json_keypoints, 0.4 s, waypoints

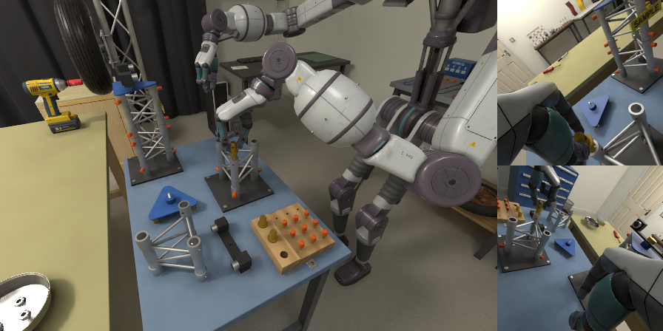R 601 -440 974, 0 0 -100, 71 71 0, 11, tips 21 36 154, 23 80 154, 9 54 93. L 631 -31 931, 3 -1 -100, -100 9 -3, 4, tips 22 -42 153, 24 -76 154, 9 -55 79. Base. Camera 797 528 1283, -29 -75 -60, -93 36 -1
{"right": {"points": [601.0, -440.3, 1094.0, 590.3, -451.4, 974.0, 612.3, -429.5, 974.1], "thumb": [21.4, 35.5, 153.6], "index": [23.4, 79.9, 154.4], "middle": [8.8, 54.0, 92.7]}, "left": {"points": [627.1, -29.5, 1050.8, 618.9, -29.6, 930.5, 642.7, -31.7, 931.2], "thumb": [21.9, -41.5, 152.7], "index": [23.6, -76.4, 154.4], "middle": [8.7, -55.3, 78.8]}, "base": [0.0, 0.0, 0.000]}

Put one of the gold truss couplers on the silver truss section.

{"right": {"points": [601.1, -440.4, 1093.9, 590.4, -451.5, 973.9, 612.3, -429.6, 973.9], "thumb": [21.5, 35.6, 153.6], "index": [23.3, 79.9, 154.4], "middle": [8.8, 54.1, 92.8]}, "left": {"points": [627.2, -29.7, 1048.9, 620.9, -30.0, 928.6, 640.9, -31.7, 929.2], "thumb": [22.7, -51.8, 149.6], "index": [25.8, -65.3, 151.2], "middle": [8.7, -55.3, 78.6]}}
